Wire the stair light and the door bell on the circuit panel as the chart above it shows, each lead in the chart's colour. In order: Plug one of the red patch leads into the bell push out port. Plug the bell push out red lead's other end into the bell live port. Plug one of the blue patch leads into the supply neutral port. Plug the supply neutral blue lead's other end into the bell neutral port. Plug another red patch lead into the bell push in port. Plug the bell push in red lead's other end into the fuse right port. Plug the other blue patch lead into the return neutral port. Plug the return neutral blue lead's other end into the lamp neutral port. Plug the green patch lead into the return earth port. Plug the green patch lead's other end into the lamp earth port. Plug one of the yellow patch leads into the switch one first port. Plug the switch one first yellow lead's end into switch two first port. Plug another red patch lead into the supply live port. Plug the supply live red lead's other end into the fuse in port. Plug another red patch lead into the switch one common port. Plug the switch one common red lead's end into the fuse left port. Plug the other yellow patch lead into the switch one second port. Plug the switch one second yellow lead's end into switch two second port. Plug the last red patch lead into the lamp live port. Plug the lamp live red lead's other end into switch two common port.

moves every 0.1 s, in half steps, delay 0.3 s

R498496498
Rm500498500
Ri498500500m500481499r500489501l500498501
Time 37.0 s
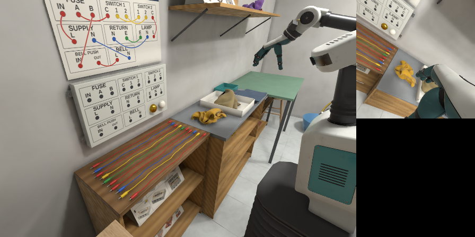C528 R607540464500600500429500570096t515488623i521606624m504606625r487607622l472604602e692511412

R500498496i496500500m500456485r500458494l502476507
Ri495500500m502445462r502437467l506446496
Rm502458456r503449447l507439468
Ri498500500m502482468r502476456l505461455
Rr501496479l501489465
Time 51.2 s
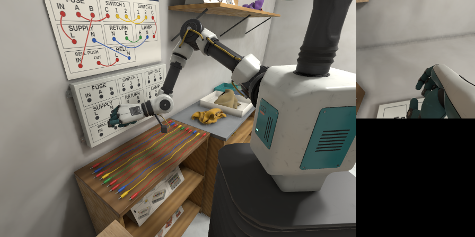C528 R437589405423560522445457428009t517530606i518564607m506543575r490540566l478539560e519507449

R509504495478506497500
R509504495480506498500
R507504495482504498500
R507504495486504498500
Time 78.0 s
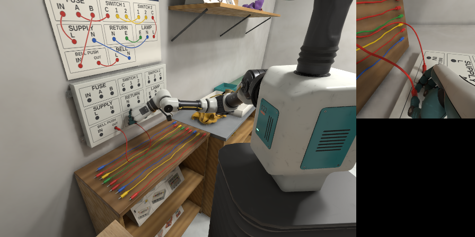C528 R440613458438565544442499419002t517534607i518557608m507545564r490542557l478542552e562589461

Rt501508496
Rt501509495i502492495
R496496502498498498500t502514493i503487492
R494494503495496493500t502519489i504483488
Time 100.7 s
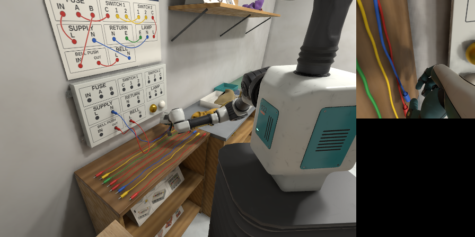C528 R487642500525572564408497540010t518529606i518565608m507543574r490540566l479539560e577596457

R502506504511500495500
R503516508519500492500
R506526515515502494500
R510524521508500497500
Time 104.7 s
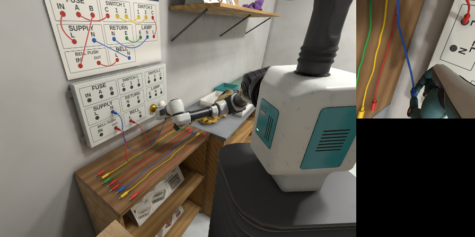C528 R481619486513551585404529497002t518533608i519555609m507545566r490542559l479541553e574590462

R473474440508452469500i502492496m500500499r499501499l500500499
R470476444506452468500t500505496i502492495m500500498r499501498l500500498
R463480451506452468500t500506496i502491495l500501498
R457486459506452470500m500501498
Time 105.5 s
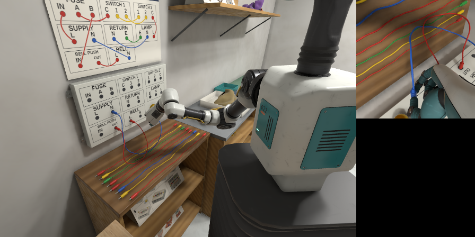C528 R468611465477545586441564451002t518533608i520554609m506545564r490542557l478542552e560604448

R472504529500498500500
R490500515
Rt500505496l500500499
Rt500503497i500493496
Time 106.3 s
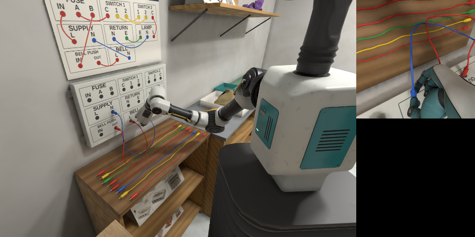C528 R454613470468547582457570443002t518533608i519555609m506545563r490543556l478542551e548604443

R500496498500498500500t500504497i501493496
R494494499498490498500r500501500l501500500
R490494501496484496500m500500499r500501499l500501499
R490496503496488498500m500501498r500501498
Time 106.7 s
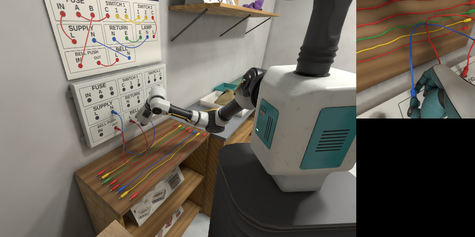C528 R454613470468547582457570443002t518533608i519555609m506544566r490542559l478541553e548604444

R494496503l500501499
R496496502
R494496501
R494496503
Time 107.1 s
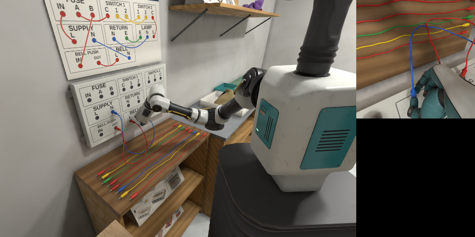C528 R452613471463549579463570439002t518533608i519555609m506544565r490543558l478541553e548602446

R494496503
R496496502
R496498502r500500499l500500499
Rt499505496i502492495m500500499
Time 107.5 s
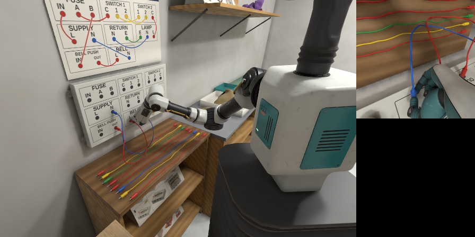C528 R451613472462549579463570439002t518533608i519555609m506545564r490543557l478542552e546602446

Rt499506496i502491495
Rt499507496i502490494
Rt499508495i501489493
Rt500509494i502488492
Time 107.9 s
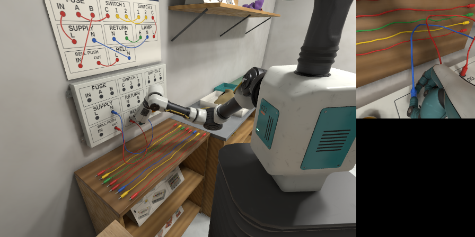C528 R450613472462549579463570439002t518533608i519554609m506545564r490543557l478542551e546602446

R496498500500498500500t500515491i502483488
R494498501500496502500t501518489i501481486
R492496503i504480485
R489498505t501519488
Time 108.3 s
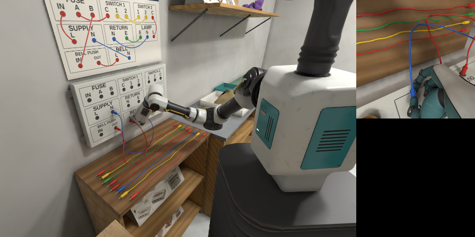C528 R450613472462549579463570439002t518533607i522554609m506545563r490543556l478542551e546602446

R491498505500498500500
R489498505
R489498507
R487498509
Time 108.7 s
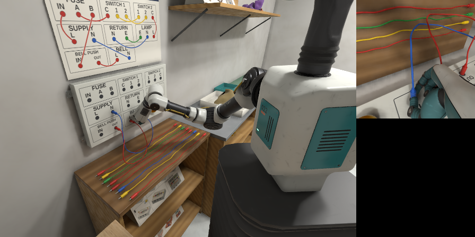C528 R449613473461548578463570438002t518533608i519554609m506545563r490543556l478542551e545601446

hold
hold
hold
hold
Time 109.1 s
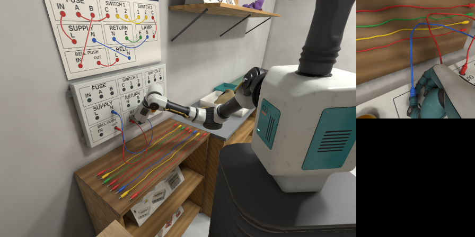C528 R448613473460549578464570438002t518533607i519554609m506545563r490543556l478542551e545601446

hold
R500498498t500512493i503486491
R502496496t500503498i501496498
R504496496t500498500i500501500
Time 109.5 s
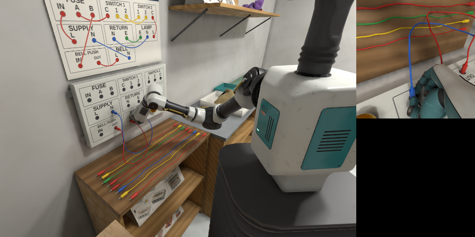C528 R448613474460549578464570438002t519533607i519554609m506545563r490543556l478542551e544601446

R505494495t500496500i499504500
R508490483t500493500i499509499m500500501r500500501l500500501
R512480469i499511499m500498504r500499502l501498503
R516460452498504502500t499500499i499507499m500498507r500498506l500499503
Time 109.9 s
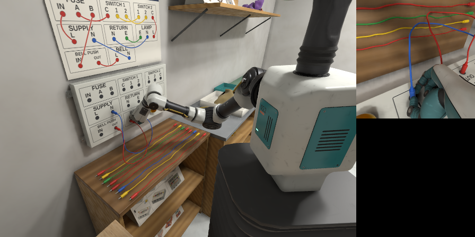C528 R448613474460549578464570438003t518532607i519555609m506545563r490543556l478542551e545601446

R517440438492510503500m500499508r500499504l501498505
R522428430479522508500m500500506l500500503
R525430426467532510500i500499500m500501504r500500502l500500503
R523446426460538511500l500500502
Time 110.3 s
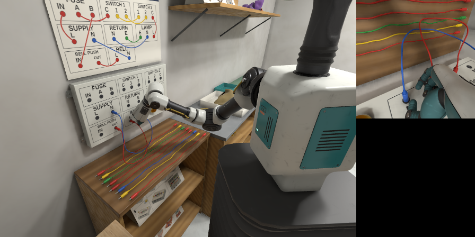C528 R450608467461549578462569438012t518527607i517565608m506543568r490541560l478540554e544602444

R517464425456540513500r500500502
R511482427456540513500m500500501r500500502l501500501
R507494428458540511500r500500502l501500501
R502502430458540511500r500500502
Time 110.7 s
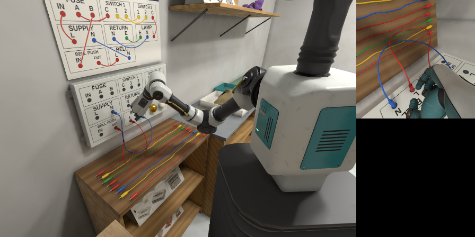C528 R455597452473564572444550434010t517529606i517565608m506544573r490541563l478540558e538603440

R498506429458540511500
R496510431459542509500r500499501l500499501
R494514431459540509500
R492518431459540509500
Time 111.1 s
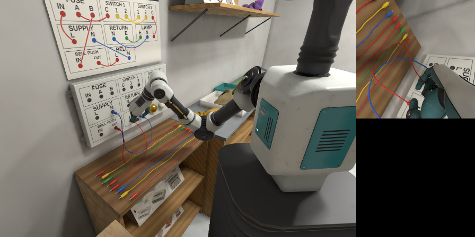C528 R456597436486584553420523444010t517529606i517564608m506543574r490541565l479540559e533607428

R490522432459540507500
R488526434459542507500
R485528436459542507500
R483532438459542507500
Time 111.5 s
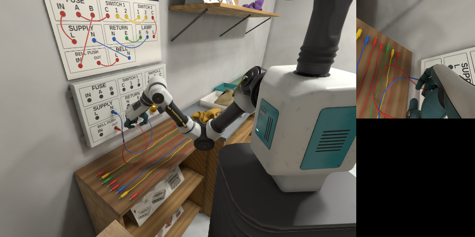C528 R454602421493595530406504465010t517529606i517564608m506543574r490540566l479539560e532612415

R479534443459542507500
R476540447459542507500
R473544453461542507500
R471548458461542507500
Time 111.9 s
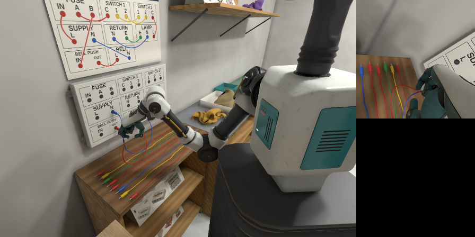C528 R450609408493600503400493495010t517529606i517564608m506543574r490540566l479539560e535616401

R470552466461542507500
R467558476461542507500
R461566485463544510500
R455576503464544512500
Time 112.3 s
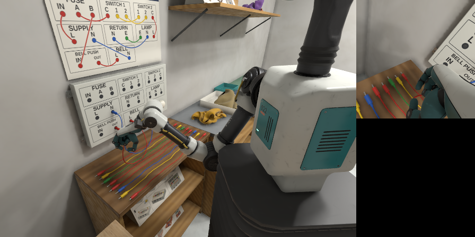C528 R444617399487597481403491523010t517529606i517564608m506543574r490540566l479539560e538618394

R450582518468544514500
R438572533478532512500
R429556538487518507500
R431532538
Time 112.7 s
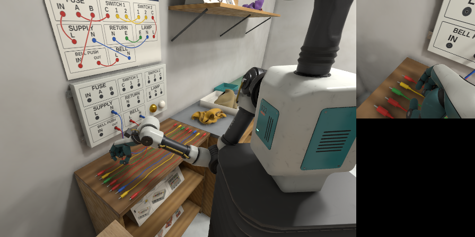C528 R435632397472588462415495552010t517529606i517564608m506543574r490540566l479539560e544620392

R446516532
R470502519
hold
R500494500
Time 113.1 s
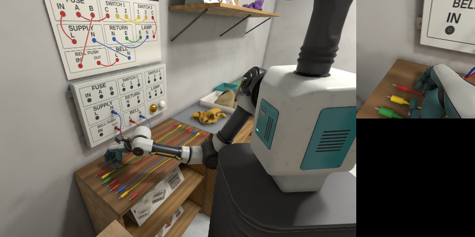C528 R422642405464584458422498562010t517529606i517564608m506543574r490540566l479539560e538618397

R502494500502500500500
hold
hold
hold
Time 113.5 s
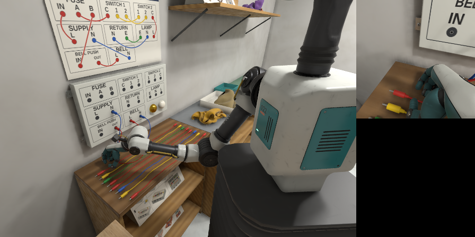C528 R419643406464584459422497562010t517529606i517564608m506543574r490540566l479539560e535616399

hold
R495512489
R488526480
R481530472
R480520467
R481512470
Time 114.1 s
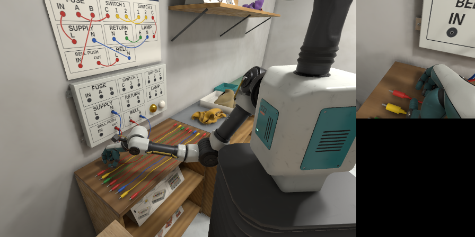C528 R418645406464584459422497562010t517529606i517564608m506543574r490540566l479539560e534616397

R485510474l501501500
R492510481
hold
Rl500500499
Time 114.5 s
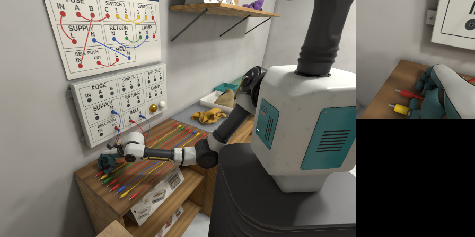C528 R414648401464584460422496562010t517529606i517564608m506543574r490540566l479539560e531614394

hold
hold
hold
hold
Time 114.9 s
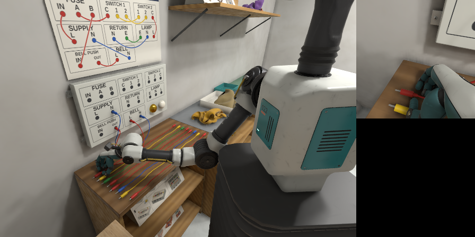C528 R413648400464584460422496562010t518530606i517564608m506543574r490540566l479540560e530614393

Rt500499501
hold
hold
R501498494t500499502
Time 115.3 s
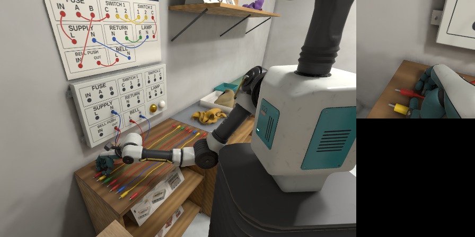C528 R413648400464584460422496562009t518530606i517564608m506543574r490540566l479539560e530614393

R501480494l501499500
R503452492
R509426491498498500500t500500499
R535420480496492496500
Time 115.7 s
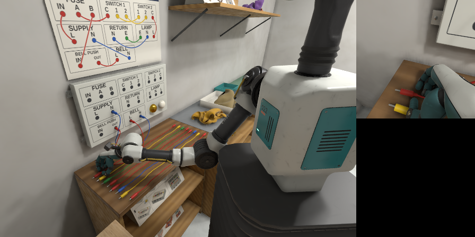C528 R413648400464584460422496562010t518530606i517564608m506543574r490540566l479539559e530614393

R567430464493482489500l500501500
R594464459493478489500
R604502468497480494500
R567538494502492502500
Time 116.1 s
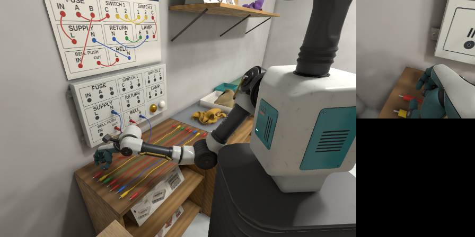C528 R417635396468584457420499559010t518529607i517564608m506543574r490540566l479539560e532615392

R503556523507504513500
R449552542507508513500
R426534548
R426512546
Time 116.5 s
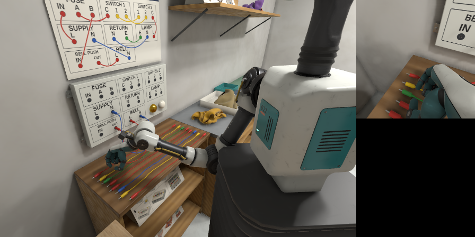C528 R433636392473584454415501552010t518529606i517564608m506543574r490540566l479539560e543620392

R443500540
R467494524
R487494511
hold
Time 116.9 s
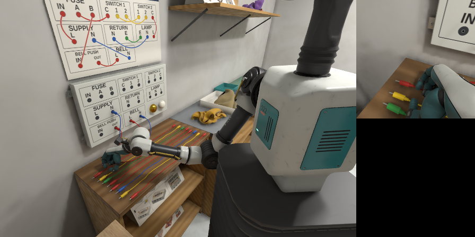C528 R419643402468584456416497554010t518529606i517564608m506543574r490540566l479539560e533615399

hold
R502496498
hold
R499506492
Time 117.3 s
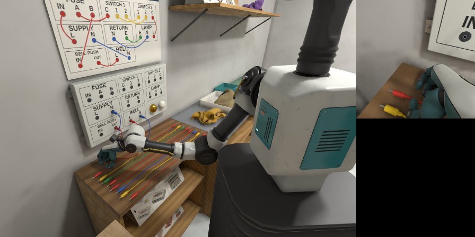C528 R416643404468584456416496554010t518529606i517564608m506543574r490540566l479539560e531614400

R492522483
R485526474500498500500
R482520468
R482512468
R485508472
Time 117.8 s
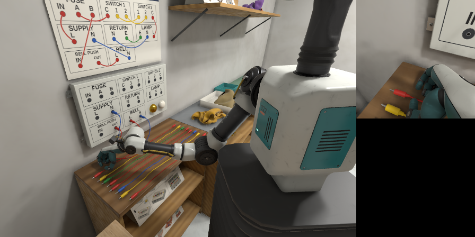C528 R415646402468584456416496554010t518529606i517564608m506543574r490540566l479539560e530614397

R492504481
hold
hold
Rt500500501
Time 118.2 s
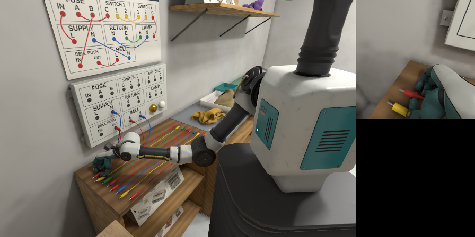C528 R411648397468584456416496554010t518529606i517564608m506543574r490540566l479539560e527612394

hold
R502498498500494500500
R502492500500482500500t499500500
R502490504500474500500
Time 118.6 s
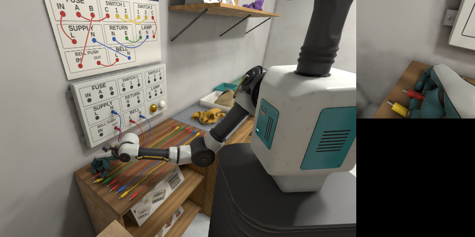C528 R410649396469584456416497554010t518529606i517564608m506543574r490540566l479539560e526612394

R502492504502470502500
R502498502502478502500
R504506500
hold
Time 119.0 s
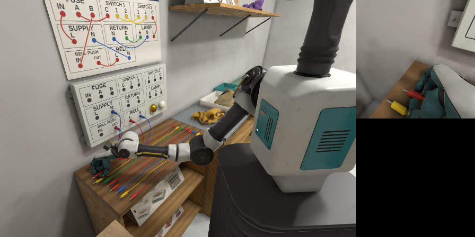C528 R411648396474584453411497545010t517529607i517564608m506543574r490540566l479539560e525611397

R502502498
hold
R502498498
hold
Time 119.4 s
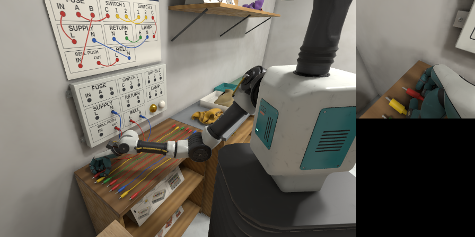C528 R411649397478584451407496536010t517530607i517564608m506543574r490540566l479539560e524610399

Rt500505500i501495500
R502498498500498500500
Ri501494500
Ri500494500
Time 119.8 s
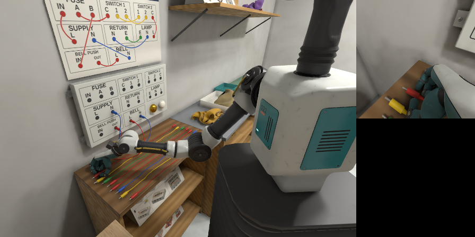C528 R411649397478584451407496536010t518530606i517564608m506543574r490540566l479539560e524610399

Ri500495500
Rt499499499i500498499
Rt500503498i501496497m500500499r500501499l500500499
Rt500506497i501493496m500500497r500500497l500500497
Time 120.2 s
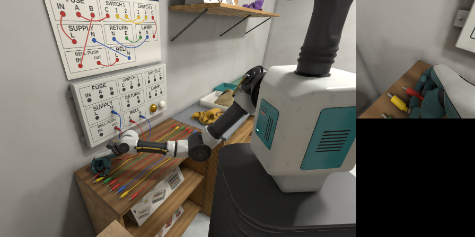C528 R411649397478584450406497535003t518533607i518558609m506543574r490540566l479539560e524610400

R502494496t500507497
R507478495m500500497r500500497
R511458491i501493497m500500497r500500497l501501498
R522436484m500500497r500500497l501501498
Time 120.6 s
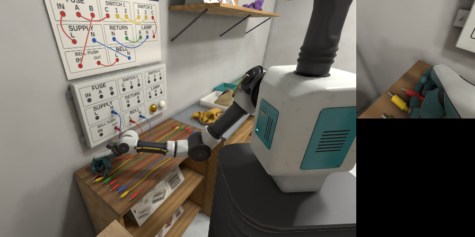C528 R411649397478584451406497535002t518533606i519556608m506543573r490540565l479539558e524610400

R530418481m500500497r500500497l501501498
R525394493m500500497r500500497l500500498
R515374510500502500500
R510362519498512498500m500500497r500501498l500500498
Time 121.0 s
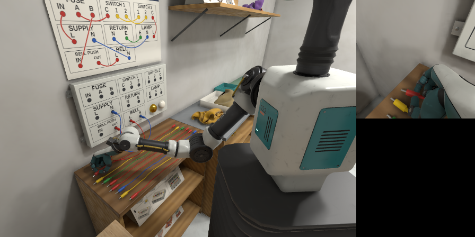C528 R414641395478584451406496535000t517534606i518556608m506544568r490540561l479540555e527612399

R514366522495526495500
R516388520491540493500
R514416518489552491500m500501498r499501499l500501499
R512444516489556491500
